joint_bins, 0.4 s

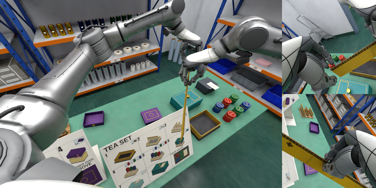R joints 83 55 -62 115 107 -61 -14, 562 -38 383, 0 0 -100, 0 100 0, 0, tips 17 42 134, 25 55 136, 7 55 135, -11 46 60. L joints 85 34 -55 73 113 -67 -38, 719 -33 398, 0 -18 -98, 0 98 -18, 28, tips 15 -29 134, 25 -72 135, 7 -72 135, -11 -43 72. Torso joints 808. Base. Head 19 46. Camera 134 25 708, 66 23 -72, 33 -95 0

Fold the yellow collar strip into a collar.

129 135 122 139 107 138 165 0 128 128 128 128 128 128 128 128 128 128 128 128 121 131 126 132 125 133 135 68 128 128 128 128 128 128 128 128 128 128 128 128 128 128 128 128 128 128
